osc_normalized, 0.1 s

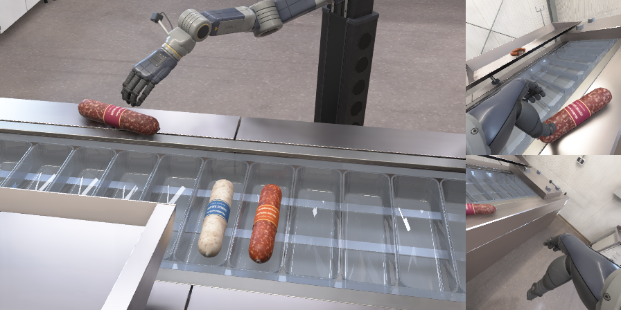R 429 -319 1147, 9 13 -99, 91 -42 2, 96, tips 15 -12 123, 21 106 124, 4 106 125, -13 107 122, -28 104 102. L 730 58 1024, 27 -28 -92, -93 -30 -19, 62, tips 15 -8 124, 21 -85 125, 4 -85 125, -13 -86 122, -28 -88 110. Camera 1350 1362 1811, -48 -67 -57, -81 59 -1

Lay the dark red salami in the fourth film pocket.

[0.000, 0.000, 0.000, 0.000, 0.000, 0.000, -1.00, 0.000, 0.000, 0.000, 0.000, 0.000, 0.000, 0.000, 0.000, 0.000, 0.000, 0.000, 0.000, 0.000, 0.000, 0.000, 0.025, -0.105, -0.020, -0.065, 0.004, 0.066, -0.30, 0.000, 0.000, 0.000, 0.000, 0.000, 0.000, 0.000, 0.000, 0.000, 0.000, 0.000, 0.000, 0.000, 0.000, 0.000]
